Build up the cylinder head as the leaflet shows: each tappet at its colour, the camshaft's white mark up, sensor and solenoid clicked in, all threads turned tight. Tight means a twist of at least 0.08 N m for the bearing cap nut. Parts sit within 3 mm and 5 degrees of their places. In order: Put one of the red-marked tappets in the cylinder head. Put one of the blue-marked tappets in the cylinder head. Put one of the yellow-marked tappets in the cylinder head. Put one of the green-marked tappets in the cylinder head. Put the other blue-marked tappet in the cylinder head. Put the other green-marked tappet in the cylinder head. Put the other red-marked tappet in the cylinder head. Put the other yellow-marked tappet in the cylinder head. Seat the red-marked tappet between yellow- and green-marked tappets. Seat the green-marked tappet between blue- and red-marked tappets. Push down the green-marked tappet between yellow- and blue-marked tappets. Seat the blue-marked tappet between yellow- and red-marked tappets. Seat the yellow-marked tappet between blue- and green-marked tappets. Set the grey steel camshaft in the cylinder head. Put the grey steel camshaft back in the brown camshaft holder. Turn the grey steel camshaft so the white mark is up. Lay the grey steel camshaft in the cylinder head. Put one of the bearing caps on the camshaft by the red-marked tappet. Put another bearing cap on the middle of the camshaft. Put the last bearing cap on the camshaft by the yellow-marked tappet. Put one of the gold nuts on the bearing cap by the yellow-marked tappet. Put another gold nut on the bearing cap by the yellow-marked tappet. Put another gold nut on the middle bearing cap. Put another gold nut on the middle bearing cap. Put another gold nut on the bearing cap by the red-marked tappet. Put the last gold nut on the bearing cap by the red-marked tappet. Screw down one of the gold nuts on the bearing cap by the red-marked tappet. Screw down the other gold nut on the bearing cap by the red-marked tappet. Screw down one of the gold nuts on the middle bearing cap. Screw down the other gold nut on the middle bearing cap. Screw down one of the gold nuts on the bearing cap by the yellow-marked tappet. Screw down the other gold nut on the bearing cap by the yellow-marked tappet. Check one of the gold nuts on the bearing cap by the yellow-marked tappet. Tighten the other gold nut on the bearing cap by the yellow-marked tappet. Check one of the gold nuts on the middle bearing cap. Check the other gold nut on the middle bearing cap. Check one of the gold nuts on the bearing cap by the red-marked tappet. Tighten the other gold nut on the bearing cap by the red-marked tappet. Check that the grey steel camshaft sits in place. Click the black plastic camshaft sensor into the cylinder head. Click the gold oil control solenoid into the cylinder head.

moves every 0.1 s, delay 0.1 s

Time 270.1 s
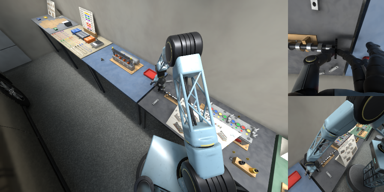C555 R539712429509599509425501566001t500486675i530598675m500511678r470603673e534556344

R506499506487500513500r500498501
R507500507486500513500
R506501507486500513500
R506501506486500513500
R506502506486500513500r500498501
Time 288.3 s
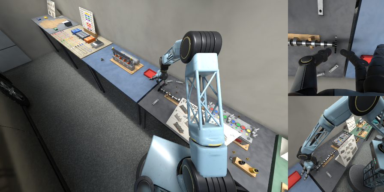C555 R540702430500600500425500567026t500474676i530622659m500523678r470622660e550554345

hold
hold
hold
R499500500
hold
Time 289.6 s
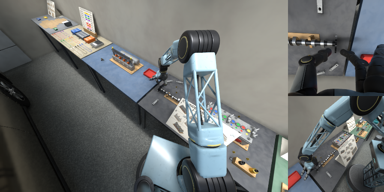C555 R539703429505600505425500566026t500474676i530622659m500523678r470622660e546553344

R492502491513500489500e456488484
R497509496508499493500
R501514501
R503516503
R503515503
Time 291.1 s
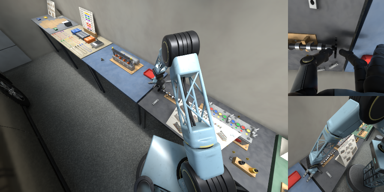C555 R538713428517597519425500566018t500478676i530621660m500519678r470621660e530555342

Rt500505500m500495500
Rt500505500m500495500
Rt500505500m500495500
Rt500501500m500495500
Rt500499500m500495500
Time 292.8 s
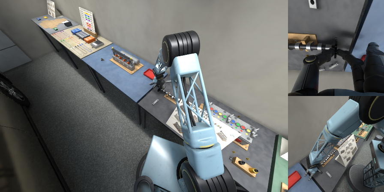C555 R538713428517597519425500566001t500485675i530604673m500510678r470609670e530555342

R501498500
hold
hold
hold
R502498502495500504500e519503505
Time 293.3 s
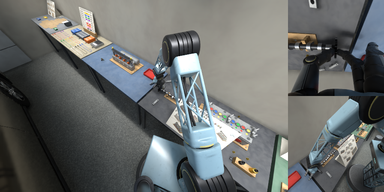C555 R539713428517597519425500566001t500485675i530604673m500510678r470606671e531554342

R504498504490500509500
R506498506488500511500
R506498506487500511500
R505499506487500511500
R506499506488500512500
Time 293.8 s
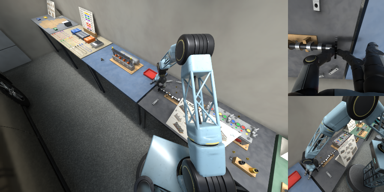C555 R540712429504600503425501566001t500486675i530603673m500510678r470606672e548559348

R506500506488500512500
R505500505487501512500
R505500506487501512500
R505501506488500511500
R504501504493500507500
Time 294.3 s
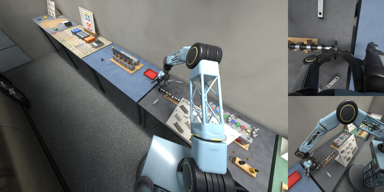C555 R542712432483596480425500566001t500485675i530603673m500510678r470606672e566573355

Rt500510496i500503498m500485493
R500499499t500503499i500501499m500495498r500501500
Rt500499500i500501500m500501500
hold
Rt500499500r500500501
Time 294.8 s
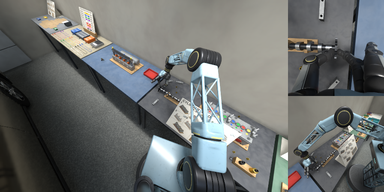C555 R542712432477594474425500566004t500485676i530601675m500511678r470606672e570579357

Rt500499500i500501500m500500499r500500501
Rt500497500i500502499m500503500r500501499
Rt500493500i500508495m500508500r500508494
Rt500490500i500513491m500511500r500512492
Rt500493500i500509493r500513490
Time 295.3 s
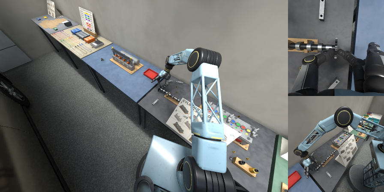C555 R542712432477594474425500566011t500481676i530606672m500515678r470608670e570579357

Ri500512490m500504500r500511491
Ri500510492r500508493
hold
Ri500509493
Rr500501499
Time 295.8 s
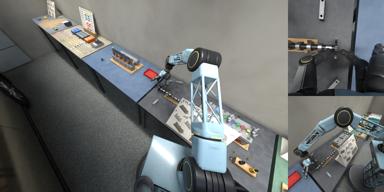C555 R542712432477594474425500566026t500474676i530620661m500523678r470623658e570579357

hold
Ri500502498
hold
R498499498505500496500i500502498
R496498496510500491500i500503497
R494496494512500489500
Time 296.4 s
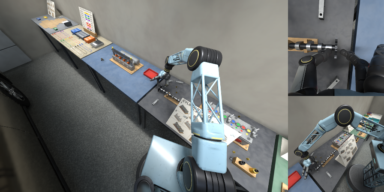C555 R542713432481596479425500566026t500474676i530622659m500523678r470624657e568577356

R495497494513500489500
R496499495513500488500
R495499494512500488500
R494499494512499488500
R495500495513499488500
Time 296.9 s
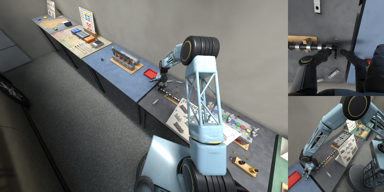C555 R540712430501600501425500567026t500474676i530622659m500523678r470624657e554561349

R496500495513500488500
R495500495512500489500
R496500497508499493500
hold
R501500499500500499500
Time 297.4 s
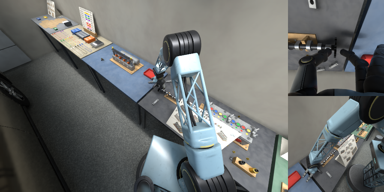C555 R539712428517597520425499566026t500474676i530622659m500523678r470624657e532554342

Rt500502500i500502498m500498500
Rt500505500m500495500
R501500500t500505500
Rt500505500i500503497m500495500
Rt500505500m500495500
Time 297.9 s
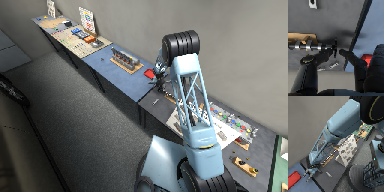C555 R539712428517597519425500566017t500478676i530621660m500519678r470624657e530554342

Rt500505500m500495500
Rt500505500m500495500
Rt500505500m500495500
Rt500505500m500495500
Rt500500499m500495500
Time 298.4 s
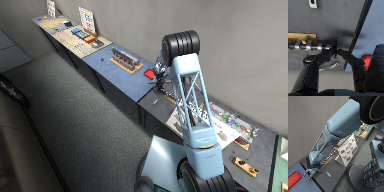C555 R539712428517597519425500566005t500484676i530621660m500512678r470624657e530554342

Rt500505498i500503497m500493497r500499501
Rt500510496i500499501m500486493r500494505
Rt500515494i500495504m500480490r500493506
Rt500514494i500493506m500481490r500492506
Rt500514494i500492506m500480490r500492506
Ri500493505r500492506
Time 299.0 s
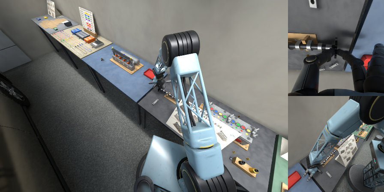C555 R539712428517597519425500566001t500486676i530616664m500510678r470618663e530554342

Rr500492505
R500499500499500501500i500499501r500492505
R502499502495500504500r500492505
R504499504490500508500r500492505
R506499506488500511500r500492504
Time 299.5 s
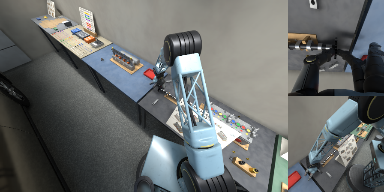C555 R539712428515598516425500566001t500486676i530607671m500510678r470605671e534555343

R506499506488500512500
R505499505488500512500r500495502
R505500506487500512500
R505500506487500512500
R505501506487500512500
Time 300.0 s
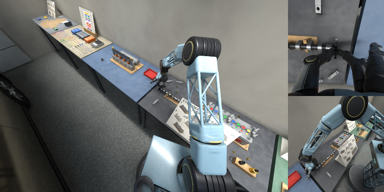C555 R541712430495600494425501566001t500486676i530608670m500510678r470596675e558564351

R505501506488500512500
R505501505489500511500
R503501503492500507500
Rt500510496m500485493
Rt500503499m500495498
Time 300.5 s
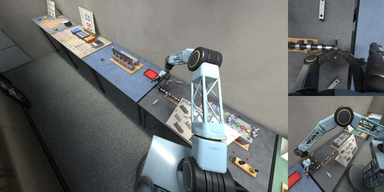C555 R542712432477594474425500566001t500486676i530608670m500510678r470596676e570579357

Rt500499500m500501500
hold
Rt500499500
Rt500499500m500500499
Rt500497500m500503500
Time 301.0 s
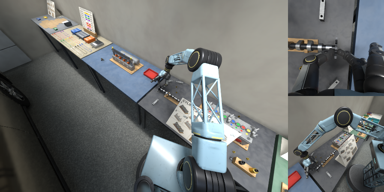C555 R542712432477594474425500566005t500484676i530608670m500512678r470596676e571580357

Rt500493500i500505496m500508500r500510495
Rt500490499i500509494m500511500r500519489
Rt500493500i500510493m500508500r500520488
Rt500496500i500511491r500517488
Ri500508493r500511492
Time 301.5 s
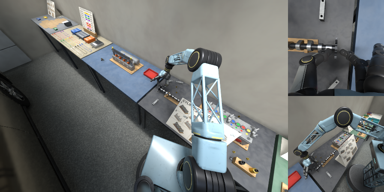C555 R542712432477594473425500566024t500475676i530618663m500523678r470615665e571580357

Ri500505496r500507494
hold
Ri500504496r500501499
Rr500503497
Rr500503497
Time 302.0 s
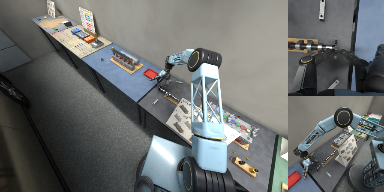C555 R542712432477594473425500566025t500475676i530623658m500523678r470621661e571580357

R501499500r500505496
R502495501
R503489503
R503485504
R503484503501500499500
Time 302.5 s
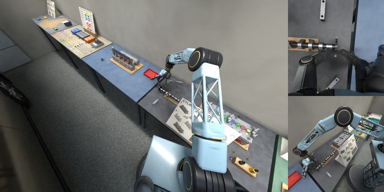C555 R543709433477594474425500566025t500475676i530624657m500523678r470623658e571579357

R500485500505500496500
R497486496509500492500
R493489493512500490500
R492495492512500489500
R493498491512500489500
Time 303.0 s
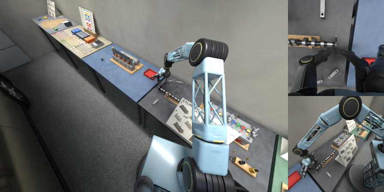C555 R542703432488598487425500566026t500475676i530624657m500523678r470624658e566565351

R493499491511500490500
R495498494507500493500
hold
hold
hold
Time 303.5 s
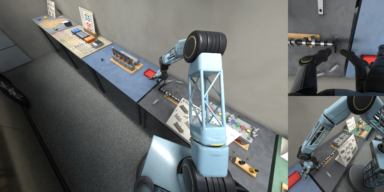C555 R540702430500600500425500566026t500475676i530624657m500523678r470624658e554555345

hold
hold
R500501500
hold
hold
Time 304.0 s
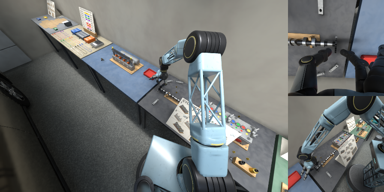C555 R540703430500600500425500566026t500475676i530624657m500523678r470624658e554555345

hold
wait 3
R496501495506500495500
R493501491511500491500
R490500489513500488500
R492502491513500489500e451487485
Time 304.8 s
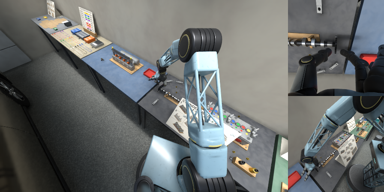C555 R539703428509599510425500566026t500475676i530624657m500523678r470624658e547551343

R496509496508499493500e469498494
R501514501e487508503
R504517503e495512507
R503515503e498511507
R501511502e498509506
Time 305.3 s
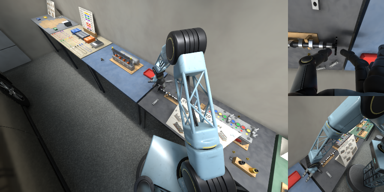C555 R538709427517597519425500566026t500475676i530624657m500523678r470624658e534551341

R502508502e499506504
Re500503502
R501502499
hold
Rt500502500m500498500r500501499
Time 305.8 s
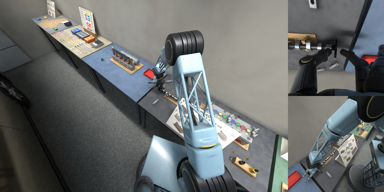C555 R538712428517597519425500566026t500475676i530624657m500523678r470624658e533554343

R500500500t500505500m500495500
Rt500505500m500495500
Rt500505500m500495500
Rt500505500m500495500
Rt500505500m500495500
Rt500505500m500495500
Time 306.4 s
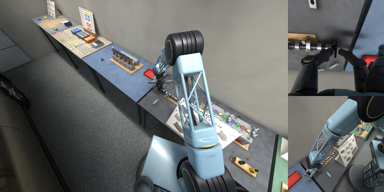C555 R538712428517597519425500566013t500481676i530624657m500517678r470623659e533554343

Rt500505500m500495500
Rt500501500m500495500
Rm500494500
Rt500504498i500499501m500495497
Rt500510496i500495505m500488494r500498501
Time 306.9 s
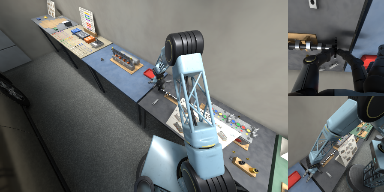C555 R538712428517597519425500566004t500483677i530624657m500511679r470623659e533554343

Rt500515494i500493506m500482491r500494505
Rt500515494i500492506m500481491r500492506
Ri500492506r500494505
Ri500492506r500496503
Ri500492505r500498501
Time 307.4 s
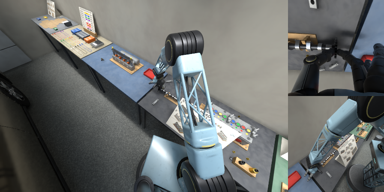C555 R538712428517597519425500566001t500486676i530614665m500510678r470611668e533554343

Ri500492505
Ri500492505r500499501
Ri500492505r500496503
R502499502495501504500i500492504
R504498505489501509500r500499501e542508512
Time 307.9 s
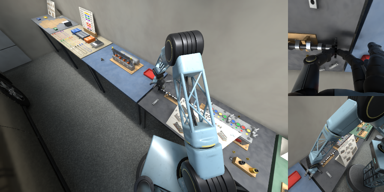C555 R538712428516597518425500566001t500486676i530602673m500510678r470607671e534554343

R507498507487500512500e550513515
R506499506487500513500i500496501m500480490
R505500506487500513500
R506500507487500513500
R506501507486500512500
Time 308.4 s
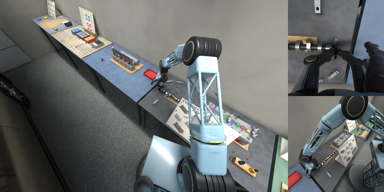C555 R540712430496600495425500566001t500486676i530594676m500510678r470606672e556562350

R505501506486500512500
R505502506487500513500
R506503506487500513500
R506503506486500513500
R505503505487500511500
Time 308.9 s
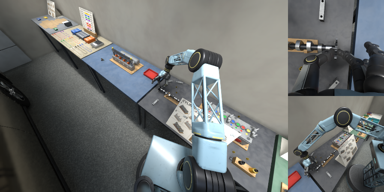C555 R542713433475592471425500566001t500486676i530594676m500510678r470606672e572581357

R504502503492500507500
Rt500510496m500485493
Rt500503499m500495498r500501500
Rt500499500m500499500
R500500500m500500499
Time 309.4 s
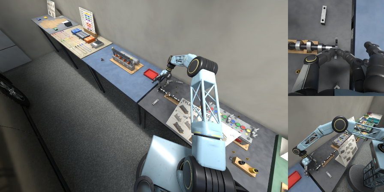C555 R543713434467586462425500566003t500486676i530594676m500512678r470606672e576594361

Rt500499500m500500499r500500501
Rt500499500m500500499r500500501
Rt500497500i500504498m500503500r500501499
Rt500493499i500512494m500508500r500509494
Rt500490499i500516491m500511500r500512492
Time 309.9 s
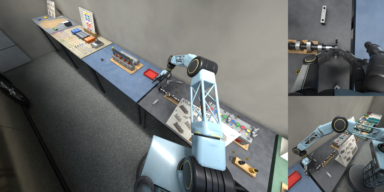C555 R543714433467586462425500566008t500483676i530596675m500514678r470606671e576594361

Rt500493500i500520488m500508500r500511492
Rr500510491
Ri500510493r500507494
Ri500508494r500505496
Ri500506495
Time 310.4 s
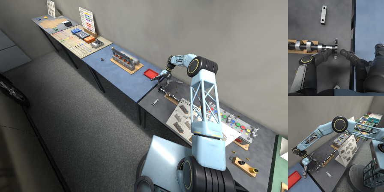C555 R543714433467586462425500566025t500475676i530619661m500523678r470619662e576594361

Ri500504497r500505496
hold
hold
R498499498506500495500r500502498
R496497496511500491500
R494494494513500489500
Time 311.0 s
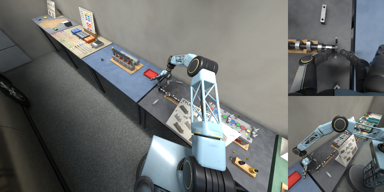C555 R543714433469588465425500566025t500475676i530625657m500523678r470623659e575591359

R496497494514500488500
R497498495514500488500
R496497494513500488500
R495497494513500488500
R495499494514500488500
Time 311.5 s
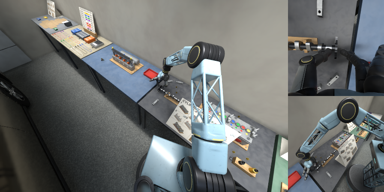C555 R541713431489599488425500566025t500475676i530625657m500523678r470623659e564569353

R495499494514500488500
R495499494513500487500
R494500494513500487500e448484486
R494501495512500488500e450489486
R497500496508499493500e467495491
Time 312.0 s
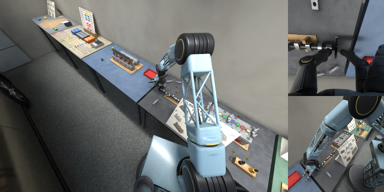C555 R539712429511599512425500567025t500475676i530625657m500523678r470623659e543556345

Re485498496
hold
R500501500500500499500t500502500m500499500r500502498
Rt500505500m500496500
hold
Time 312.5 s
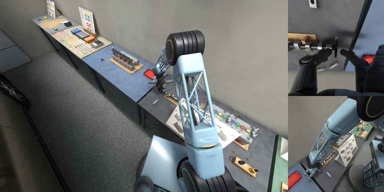C555 R538712428517597520425500566025t500475676i530625657m500523678r470623659e534554343

Rt500505500m500496500
Rt500505500m500496500
Rt500505500m500496500
Rt500505500m500496500
Rt500505500m500496500
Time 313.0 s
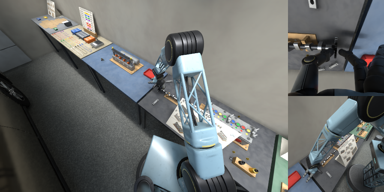C555 R538712428517597520425500566012t500482676i530625657m500517678r470622659e534554343

Rt500499500m500496500
Rt500499500m500496500
Rm500496500
Rm500495500
Rt500502499m500499499
Rt500507497i500498501m500493496r500501499
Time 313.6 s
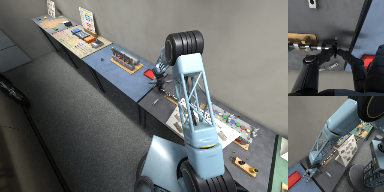C555 R538712428517597520425500566005t500483676i530625657m500511678r470622659e533554343

Rt500512495i500495505m500485493r500497503
Rt500514494i500493506m500481491r500493506
Ri500492506r500491507
Rt500512495i500492506r500491506
Ri500492506r500494505
Ri500492505r500493504
